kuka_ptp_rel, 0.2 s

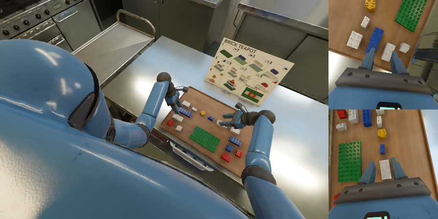R joints -4 30 55 39 -85 87, 592 -35 911, -5 63 -78, 100 7 -1, 46. L joints 15 13 86 29 -105 97, 500 223 920, 0 -48 -88, -96 -25 14, 46. Torso joints 787. Base. Camera 85 38 1696, 41 28 -87, 57 -82 0

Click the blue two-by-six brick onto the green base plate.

R: PTP_REL {A1 0.13, A2 -0.23, A3 0.31, A4 0.31, A5 0.20, A6 -0.20}
L: PTP_REL {A1 -2.40, A2 2.52, A3 -5.54, A4 3.57, A5 3.39, A6 -7.43}
